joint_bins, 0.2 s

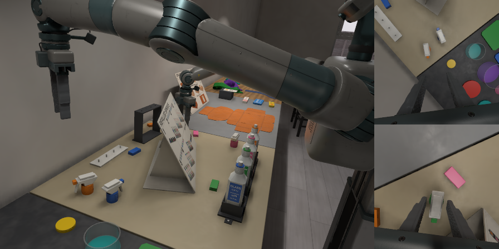R joints 98 39 -122 76 -77 66 -26, 705 -351 60, 0 0 -100, -85 53 0, 48. L joints 112 25 -123 38 -60 91 68, 791 379 319, 0 0 -100, -87 50 0, 49. Torso joints 747. Base. Camera 252 879 563, 31 -88 -36, -93 -36 9

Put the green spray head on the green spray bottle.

128 128 128 128 128 128 128 96 128 128 128 129 128 128 128 97 128 128 128 128
